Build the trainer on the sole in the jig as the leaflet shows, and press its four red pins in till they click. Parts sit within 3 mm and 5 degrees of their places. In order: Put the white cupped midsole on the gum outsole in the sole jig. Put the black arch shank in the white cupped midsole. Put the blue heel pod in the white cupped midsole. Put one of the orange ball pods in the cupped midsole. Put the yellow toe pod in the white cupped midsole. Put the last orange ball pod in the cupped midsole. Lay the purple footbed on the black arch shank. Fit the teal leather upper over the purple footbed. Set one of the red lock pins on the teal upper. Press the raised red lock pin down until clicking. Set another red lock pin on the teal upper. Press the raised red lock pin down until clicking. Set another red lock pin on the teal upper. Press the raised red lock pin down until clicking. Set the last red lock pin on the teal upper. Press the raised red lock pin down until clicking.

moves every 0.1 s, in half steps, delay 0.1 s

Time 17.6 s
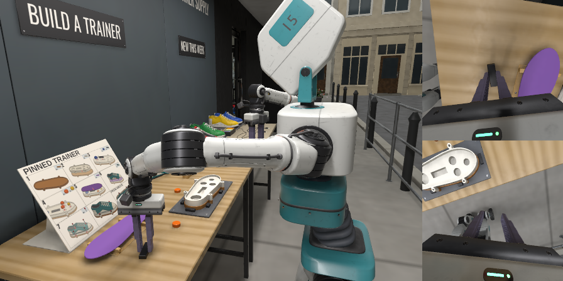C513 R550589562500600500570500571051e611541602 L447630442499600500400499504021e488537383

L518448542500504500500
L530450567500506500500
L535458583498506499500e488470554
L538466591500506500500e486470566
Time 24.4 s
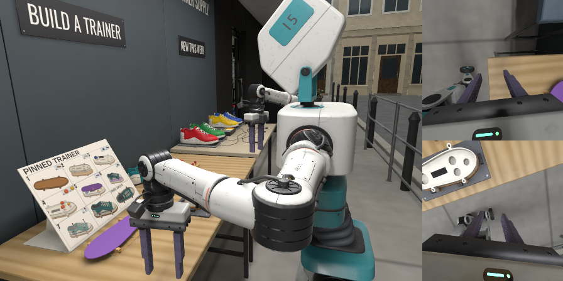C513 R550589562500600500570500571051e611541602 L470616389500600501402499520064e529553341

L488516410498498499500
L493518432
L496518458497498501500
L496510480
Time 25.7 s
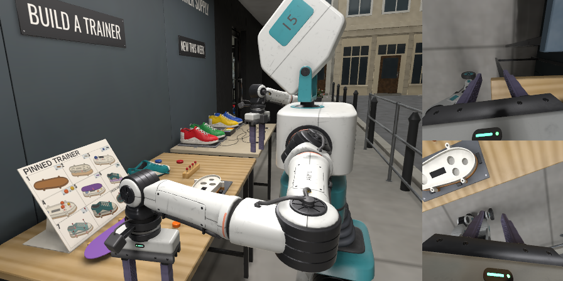C513 R553588563500600500572500569051e617541601 L465621377500600500402500522064e530557342

R502500501 L499500502 B500500456
L499500502 B500500448
B500500440
R502500501500502500500 L499500502500502500500 B500500434
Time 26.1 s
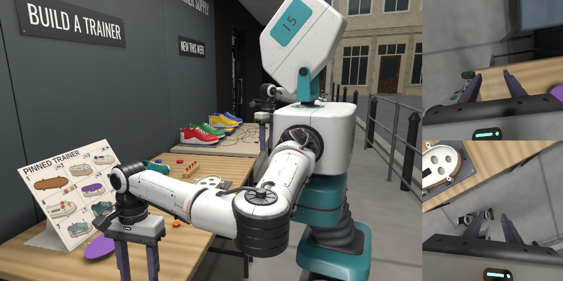C513 R568588568500600500582500558051e638541595 L454621396500600500407500536064e511557354

B500500430
B500500426
B500500423
B500500423
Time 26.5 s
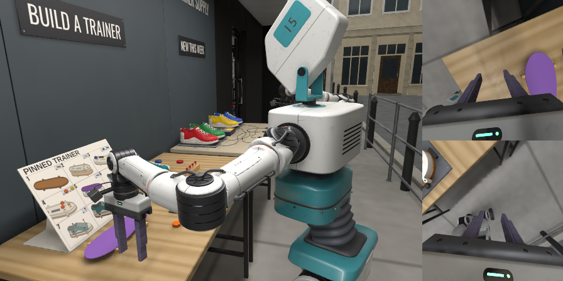C513 R592588571500600500593500537051e667541581 L442621429500600500417500556064e487556375

B500500424
B500500425
B500500428
B500500434
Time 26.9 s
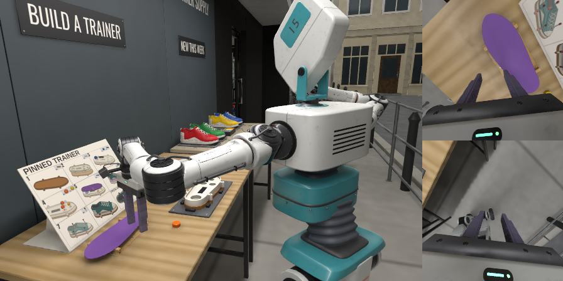C513 R617588568500600500599500514051e692541560 L438621466500600500433500574064e469556402

B500500440
B500500446
B500500454
L501500498 B500500463
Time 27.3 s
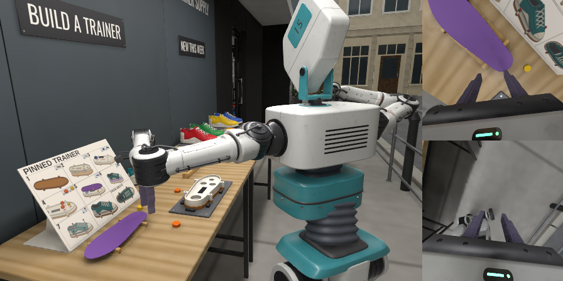C513 R635588561500600500600500496051e707541542 L441621494500600500448500585064e460556424

B500500473
R497500501 B500500483
L499500497500498500500 B500500493
B504500496
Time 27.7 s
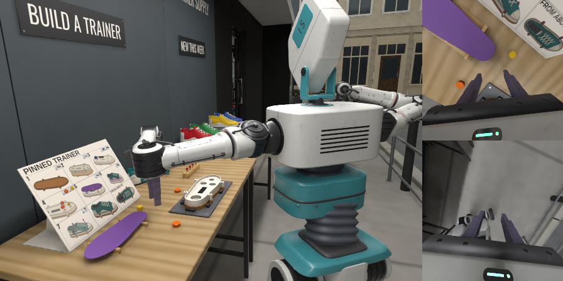C513 R642589558500600500599500489051e711541535 L443620505500600500454500589064e458557431

B513500493
R499502502500498500500 B523500486
B532499480
R501500503 B540499475
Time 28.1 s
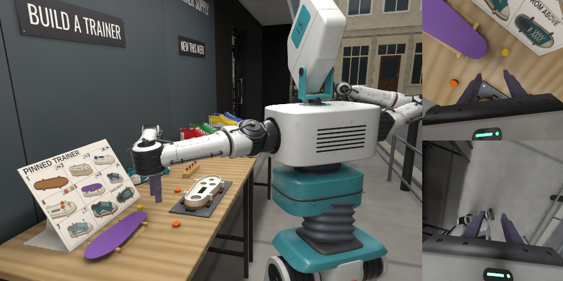C513 R643589563500600500599500487051e711541539 L442620515500600500456500590064e455557445

L501500503 B548499470
B554498466
B559498463
B563498461
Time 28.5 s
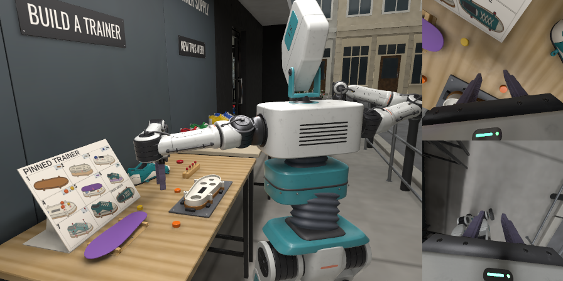C513 R647588579500600500597500477051e713541549 L443621552500600500465500594064e448557483

B565498459
L499500502 B566497458
B566497459
B564497460
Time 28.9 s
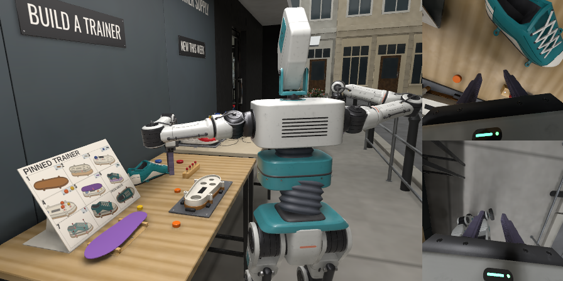C513 R655588600500600500594500465051e716541562 L449621599500600500477500597064e445556530

B560498462
B556498465
B550499468
B543499472
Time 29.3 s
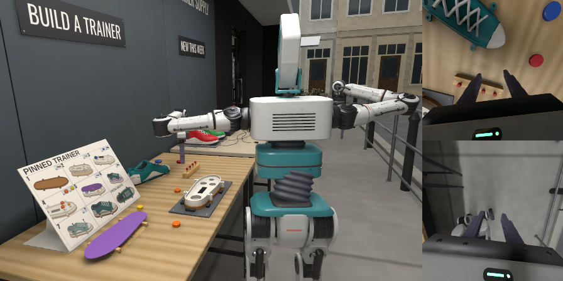C513 R664588618500600500589500454051e720541572 L459621641500600500489500599064e447556571

B536499478
B527499483
L499500497 B518500489
B508500495
